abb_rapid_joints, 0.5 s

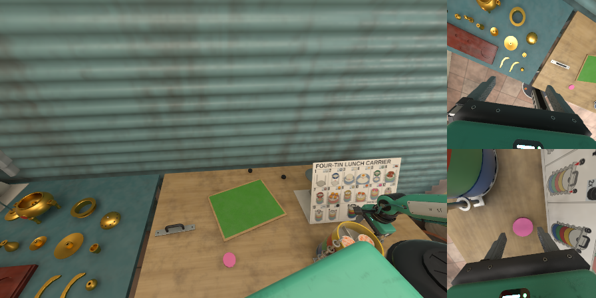R joints 72 100 -125 91 -86 37 -85, 230 -712 50, -1 0 -100, 96 -29 -1, 68. L joints -27 132 26 100 125 -77 25, 548 402 502, 0 0 -100, 0 -100 0, 110. Torso joints 788. Base. Head -20 40. Camera 133 -31 788, 72 -26 -65, -34 -94 0
T_ROB_R: MoveAbsJ [71.7,100.2,-125.0,91.3,-86.3,37.3,-85.0], vmax, fine, tool0;
T_ROB_R: g_MoveTo 68.0;
T_ROB_L: MoveAbsJ [-27.0,131.5,25.9,100.2,125.1,-77.2,25.3], vmax, fine, tool0;
T_ROB_L: g_MoveTo 110.0;
Set_torso [787.9];
Set_base [0.0,0.0,0.0];
Set_head [-20.0,40.1];

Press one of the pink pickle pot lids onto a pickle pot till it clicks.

T_ROB_R: MoveAbsJ [69.9,97.8,-126.5,89.6,-84.7,33.9,-85.1], vmax, fine, tool0;
T_ROB_L: MoveAbsJ [-27.2,131.5,25.8,100.3,125.0,-77.0,25.4], vmax, fine, tool0;
Set_torso [789.3];
Set_base [0.0,0.1,0.0];
Set_head [-19.9,40.1];
